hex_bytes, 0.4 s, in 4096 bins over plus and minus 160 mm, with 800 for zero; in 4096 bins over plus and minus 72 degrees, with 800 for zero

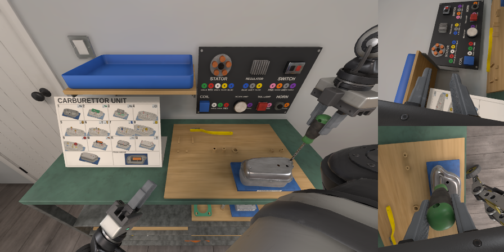R 372 251 300, 0 100 0, 15 0 -99, 32. L -111 383 189, 60 -30 74, 0 93 38, 30. Base. Head -33 40. Camera 523, 0 64 77, 100 0 0

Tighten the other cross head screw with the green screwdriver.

8028028017FF7F5D47CBE800800800800800800BAB800800800800800
